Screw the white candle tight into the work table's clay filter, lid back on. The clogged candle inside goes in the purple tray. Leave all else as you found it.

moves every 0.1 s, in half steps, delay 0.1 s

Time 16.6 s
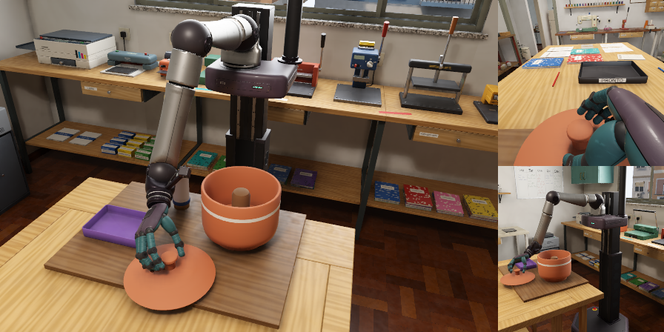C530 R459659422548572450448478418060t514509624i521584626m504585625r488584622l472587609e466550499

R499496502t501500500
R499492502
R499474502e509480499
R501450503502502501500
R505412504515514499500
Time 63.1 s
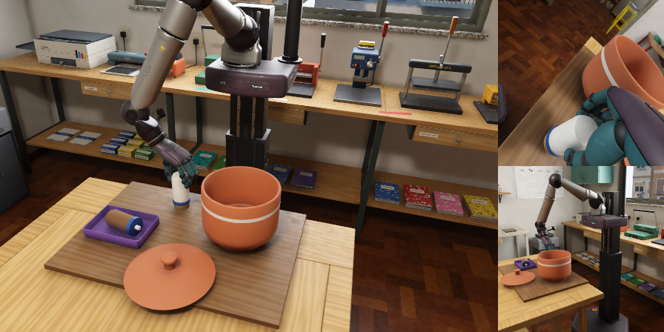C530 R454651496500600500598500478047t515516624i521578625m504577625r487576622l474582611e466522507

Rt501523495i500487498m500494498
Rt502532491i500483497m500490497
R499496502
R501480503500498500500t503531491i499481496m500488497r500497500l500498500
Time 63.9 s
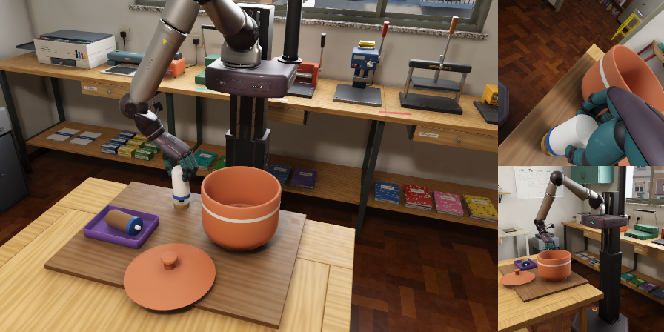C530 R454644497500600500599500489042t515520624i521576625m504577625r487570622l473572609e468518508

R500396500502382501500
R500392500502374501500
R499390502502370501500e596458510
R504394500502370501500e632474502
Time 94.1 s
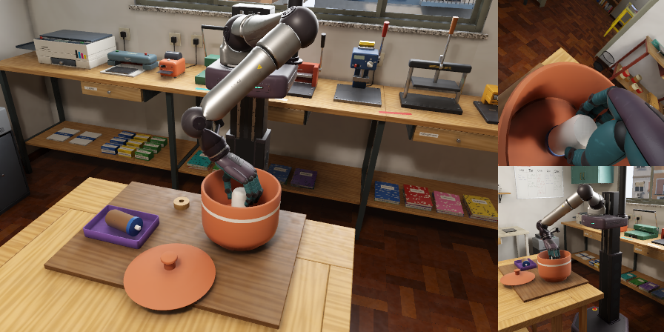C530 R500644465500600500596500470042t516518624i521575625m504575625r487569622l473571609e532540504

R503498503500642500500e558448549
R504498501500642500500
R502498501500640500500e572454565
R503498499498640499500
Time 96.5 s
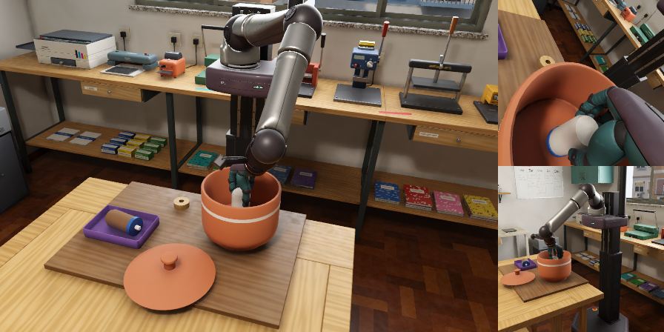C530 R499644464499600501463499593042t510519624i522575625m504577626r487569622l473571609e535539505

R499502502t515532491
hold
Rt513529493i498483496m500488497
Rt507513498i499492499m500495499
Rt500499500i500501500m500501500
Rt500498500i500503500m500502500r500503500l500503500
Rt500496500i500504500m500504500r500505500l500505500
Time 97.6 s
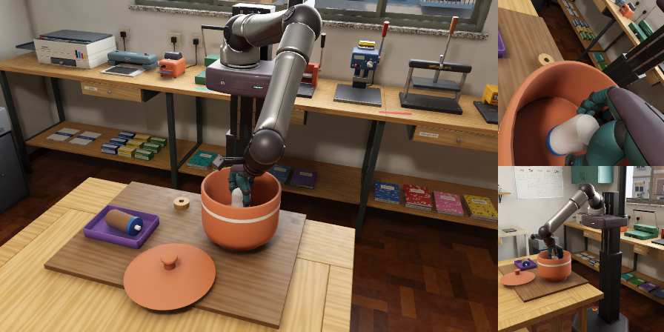C530 R499644464500600500464500593062t512509624i521585626m504587626r487580622l472585610e534539505

Ri500498500
R499498504
hold
R499496504t500501500
R499482504500492500500
R499464504500478500500
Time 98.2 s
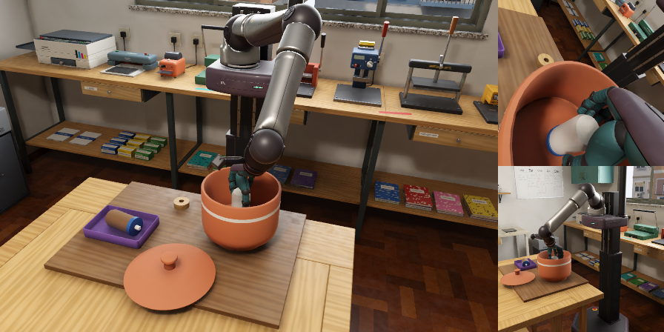C530 R499644464500600500465500593061t515509624i521584625m504585625r487585622l472586609e534539505

R499440502500454500500
R499422502500430500500
R499416502499408502500
R497418503499390502500
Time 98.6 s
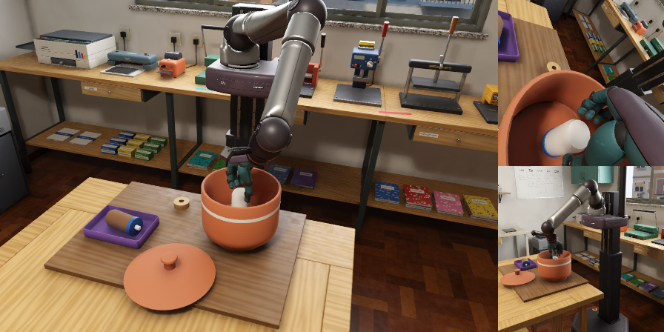C530 R499636464500600500445500584060t515509624i521584625m504585625r487585622l472586609e538532510

R494428500499380502500
R489436496500376500500
R472444483494386498500
R450452469485402494500
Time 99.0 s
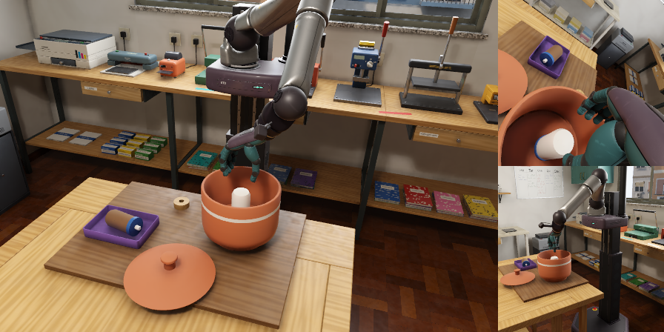C530 R498624463500600500406501534060t515509624i521584625m504585625r487585622l472586609e545516523

R418466450474420488500
R391480432468434484500
R374492421462444482500
R366498414458448482500
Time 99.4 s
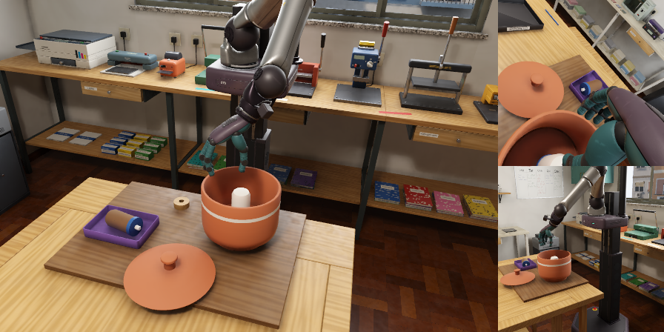C530 R488618456509599491402507483060t515509624i521584625m504585625r487585622l472586609e537504526

R367502416455450483500
R372506420454452487500
R380522426448450489500e279524456
R390554434441448491500
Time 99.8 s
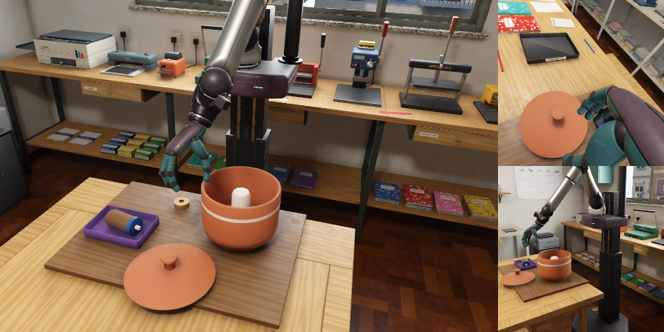C530 R467619440524594474412509453060t515509624i521584625m504585625r487585622l472586609e507500517

R413590448437446492500
R443620470439450492500
R469622491445460494500
R488604504456472497500
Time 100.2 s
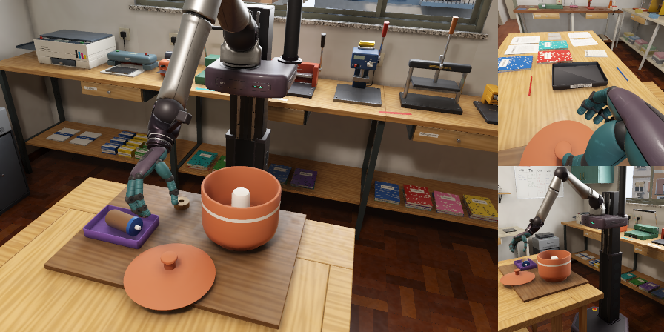C530 R453630429538581455431492428060t515509624i521584625m504585625r487585622l473586609e475515508

R495572509469484497500
R497540507484492498500
hold
hold
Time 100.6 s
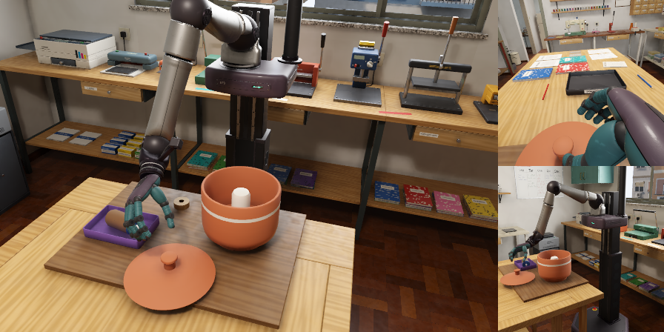C530 R452644429546570446441479422060t515509624i521584625m504585625r487585622l473586609e465534503

hold
hold
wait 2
R502500501
hold
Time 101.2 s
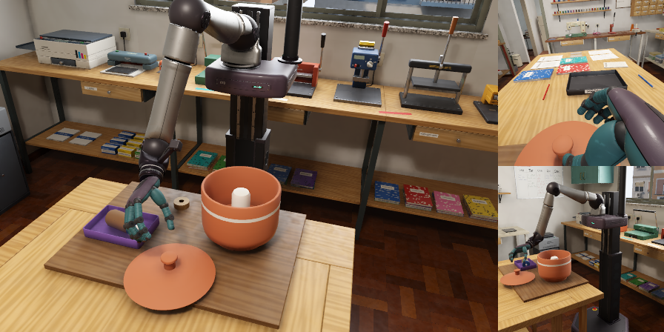C530 R451645429546570445441478422060t515509624i521584625m504585625r487585622l473586609e464535503

hold
R502498501
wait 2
R507510494t500504500i500498500r500497500l500497500
R514524486t501513500i500494500m500497500
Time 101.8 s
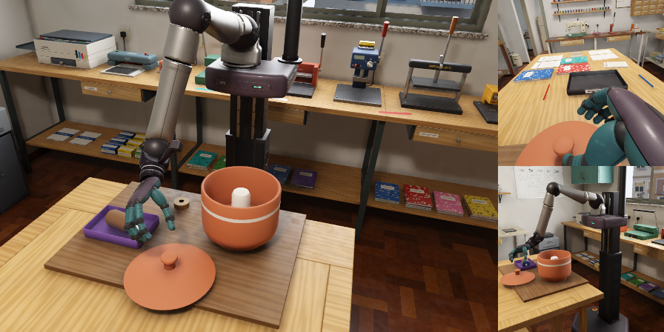C530 R452645429546570445441478422060t515509624i521584625m504585625r487585622l473586609e464536503

R524542477t500506500i500497500m500499500
R528550472t501513499i500492500m500495500
R527552474t500494500i500501500m500498500
R523546479
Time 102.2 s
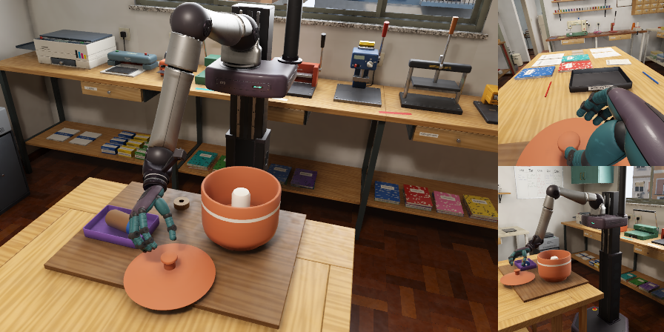C530 R455651425547570445441478422047t515519624i521579625m504582625r487582622l473583609e465541501

R516538485
R512532490
R507522494t500499500
hold
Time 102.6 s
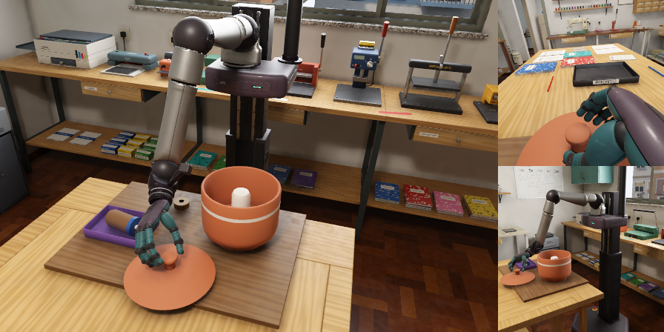C530 R458658422547570445441478422054t515512624i521581625m504581625r487582622l473583609e467549499

hold
hold
hold
Rt500505500i500495500m500495500r500495500l500496500
hold
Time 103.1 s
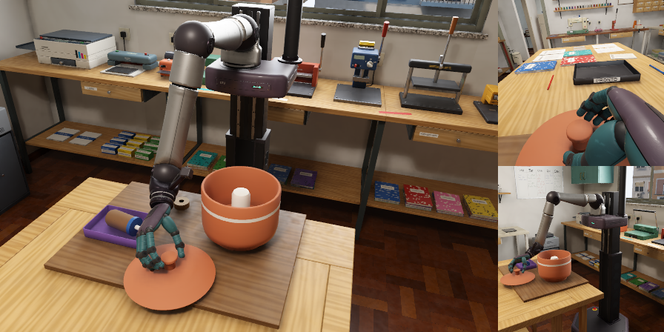C530 R459660421546570445441478422054t515512624i521581625m504581625r487582622l473583609e467550499

Rt500505500i500495500r500495500l500496500
Rt500504500i500495500m499496500r500494499l500496500
Rt500504500i500495500m499496500r500494499l500496500
Ri500495500m500496500r500495500l500496500
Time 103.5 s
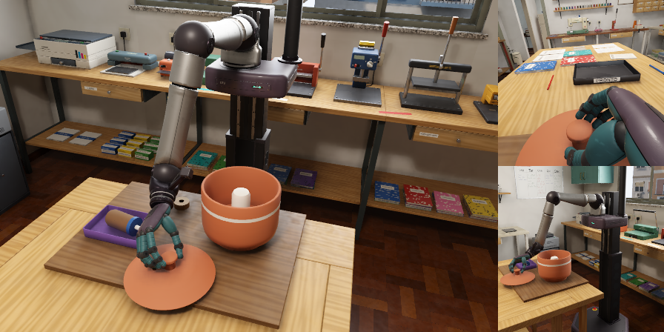C530 R459660421546570445441478422041t515518624i521574625m504575625r487574622l472577609e467550499

Rt500504500i500495500m500496500r500495500l500496500
Ri499500500m500496500r500495500l500496500
Rt500504500i500501500m500496500r500495500l500495500
Rt499504500m500496500r500495500l500495500
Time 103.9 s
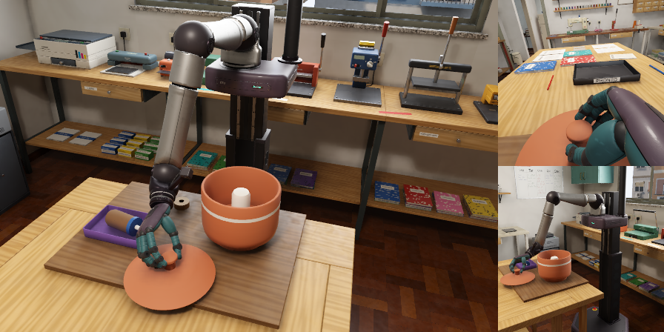C530 R458659421546570445441478422033t516522624i521572626m504569625r487568621l472572609e467550499

Rt499504500m500496500r500495500l500495500
Rt500504500m500500501r500495500l500495500
Rt500499500i500499500r500498500l500497500
Rt501508498i500494499m500497499r500502500l500499500
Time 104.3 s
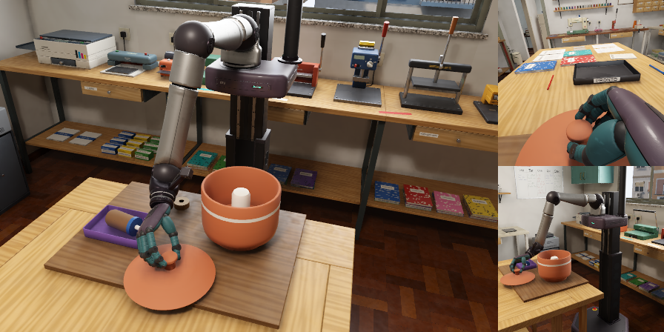C530 R459660421546570445441478422029t515526624i521573626m504567626r487562622l472566609e467550499

Rt502516496i500490498m500495498
Rt501514496i500492498
R499484502t501516496i499490498e507490498
R499460502t502518494i499489497m501495498e508468501
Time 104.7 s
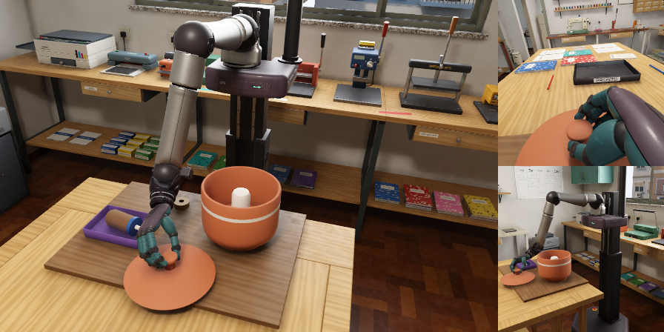C530 R459660421546570445441478422025t515529624i522571625m504566625r487564622l472565609e467550499

R499426502t502520494i499487497m501494498e511436506
R500388500t504523492i500486496m501493497e512404515
R499362504t505525491i499484496m500492497e512386524
R499352504t506526490m500491497
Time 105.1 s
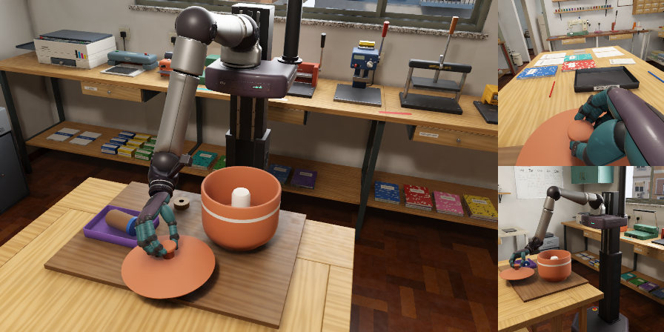C530 R459648421546570445441478422023t513530623i521570625m504566625r487564622l472565609e469542499

R500348506t506528489i499482495m501489496r500498500l500499500
R504350508
R519362522500504500500
R541380545502514501500
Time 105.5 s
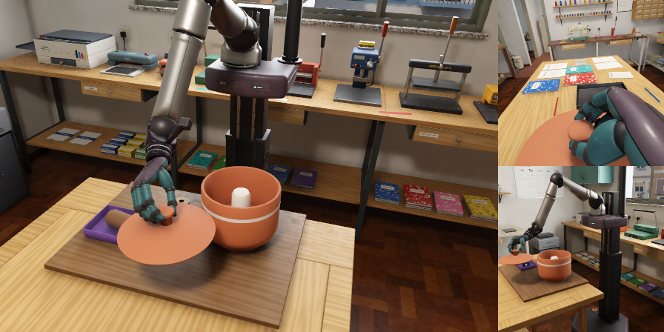C530 R459624422546570445441478423022t514530623i521570625m504566625r487563622l472565609e471521506

R570412571504526501500e597400544
R591446589504534501500e624422533
R602476600503540503500e638446526
R604492605503542503500e637464527
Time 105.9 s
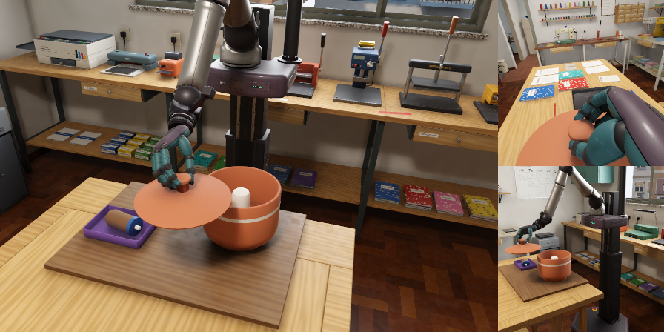C530 R470610433538571440430479432023t514530624i521570625m504566625r487562622l472564609e484503514

R603498609501542503500e634476529
R602500610500542500500e629486533
R598502609498542499500
R596506604496542499500
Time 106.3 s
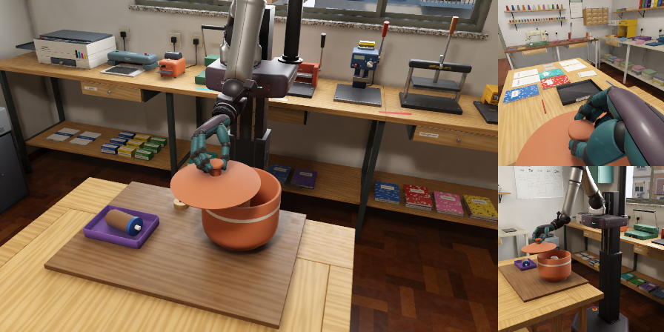C530 R487610450522571433416479450023t514530624i521570625m504566625r487562621l472564609e506497519

R582516590496536500500
R558528568497524501500
R533530544
R513520522500506500500
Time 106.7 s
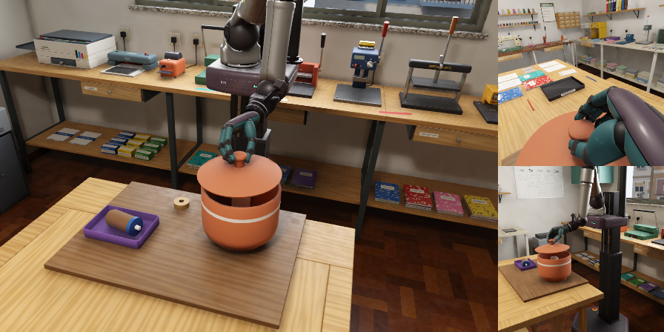C530 R499613463509570429408478467023t515530624i521570625m504566625r487562621l472564609e523498524

hold
Rt506528489i499481495l500499500
hold
hold
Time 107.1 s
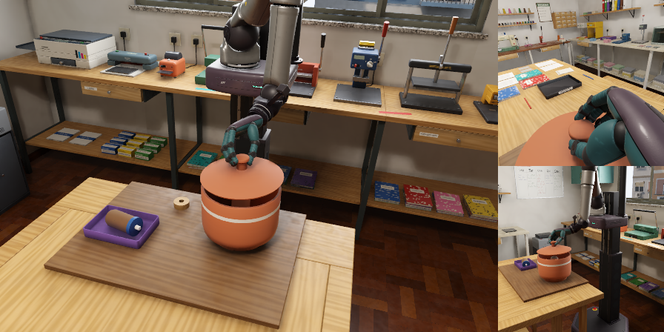C530 R500615465508569428408478469023t515530624i521570626m504566625r487562621l472564609e525501522

R501510503500500506500
R502522501500500511500
R502532501500500511500
R501530503
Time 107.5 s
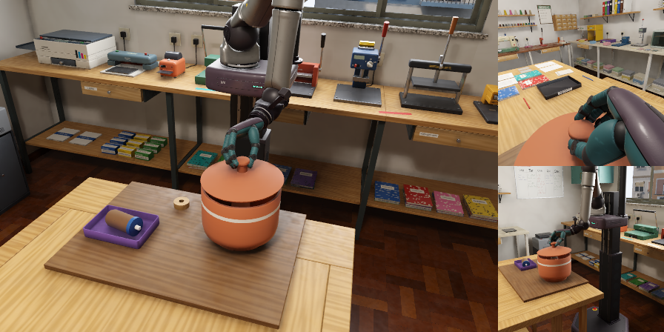C530 R500618464505570429408475469023t516530624i521570626m504566625r487562621l472563609e527503521

R499518504
hold
hold
hold
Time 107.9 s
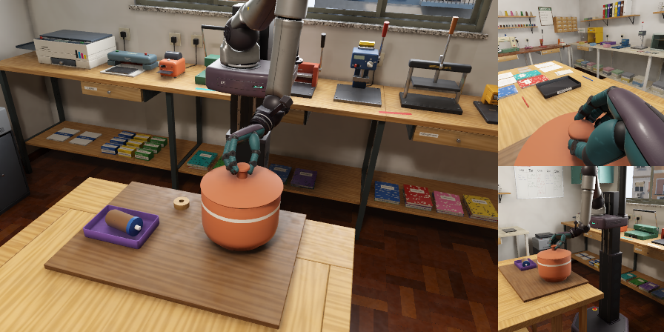C530 R501621464504570428409473469023t516530624i521570626m504565625r487562621l472563609e529508518

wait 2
R499500504t502515496i500490498m500495499
Rt499500500i500500501m500499500
Rt500498500i500502500m500502500r500502500l500502500
R499498502t500496500i500504500m500504500r500505500l500505500
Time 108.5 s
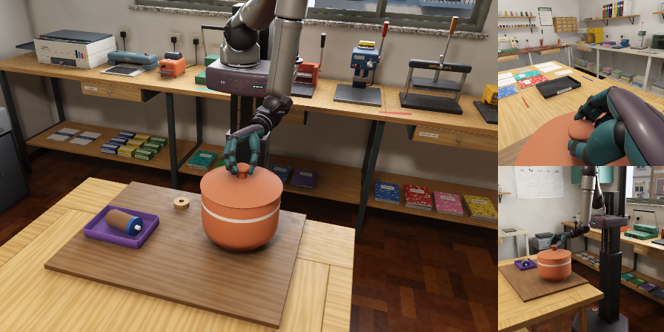C530 R501622464504570428409473469025t515528624i521571626m504566626r487562622l472564609e529509518

Rt500489500i500510499m500509499r500513500l500515500
Rt500476500i500521499m500522499r500520501l498524500
Rt500480500i500515499r500517501l500518500
Ri500507500m500512500r500513500l502509499
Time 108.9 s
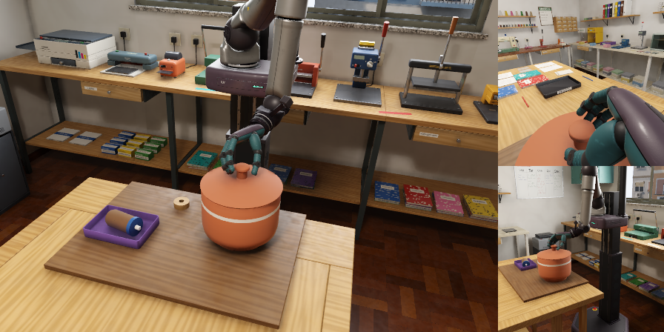C530 R501622464504570428409473469058t515511624i522587626m504583625r487579622l471585610e529508518

Rr500508499l502504499
hold
hold
hold
hold
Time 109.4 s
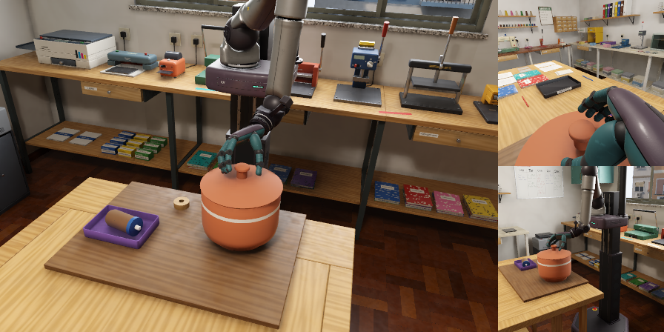C530 R501622464504570429409473469071t515504624i521589626m504590625r487590622l473590609e529508518

hold
hold
R499496504
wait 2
R498488506
R496474511
R489454519
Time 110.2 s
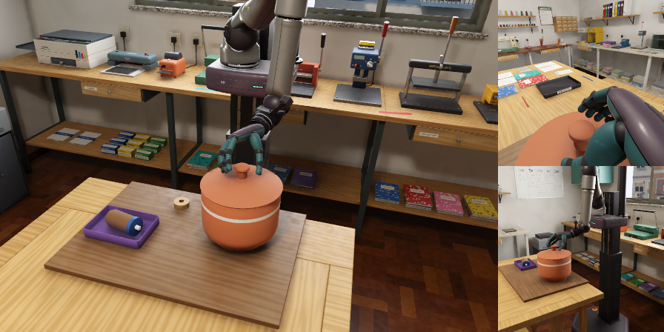C530 R501621464504570429409473469071t515504624i521589626m504590625r487590622l473590609e529508518

R480440525
R461430526
R437424526
R417422527
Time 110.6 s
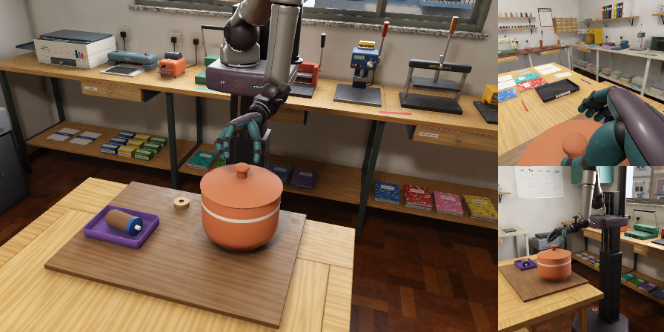C530 R498613467504570429409473469071t515504624i521589626m504590625r487590622l473590609e525499524

R407422527
R414430526
R430444521
R454464515
